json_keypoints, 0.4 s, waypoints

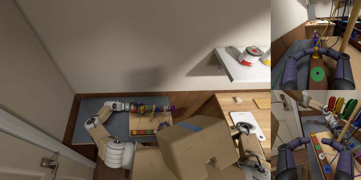R 227 89 159, 14 95 -29, 99 -14 0, 27, tips 0 -22 130, 0 22 130. L 429 160 59, 16 -98 -12, -99 -16 0, 4, tips 0 11 129, 0 -9 130. Base. Camera -75 182 1012, 57 9 -82, 15 -99 0
{"right": {"points": [210.7, -24.0, 193.9, 204.0, 92.8, 158.5, 250.5, 86.1, 158.6], "thumb": [0.0, -21.9, 130.3], "index": [0.0, 21.6, 130.3]}, "left": {"points": [410.1, 277.4, 73.0, 416.9, 157.8, 58.6, 440.7, 161.6, 58.7], "thumb": [0.0, 11.2, 129.3], "index": [0.0, -9.5, 130.4]}, "base": [0.0, 0.0, 0.000]}

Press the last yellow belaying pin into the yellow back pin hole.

{"right": {"points": [211.0, -23.3, 193.8, 204.1, 93.6, 158.3, 250.9, 86.8, 158.4], "index": [0.0, 21.5, 130.2]}, "left": {"points": [410.1, 277.1, 74.2, 414.6, 157.3, 59.5, 443.1, 161.8, 59.4], "thumb": [0.0, 14.5, 129.5], "index": [0.0, -12.6, 130.6]}, "base": [0.2, -0.1, 0.000]}
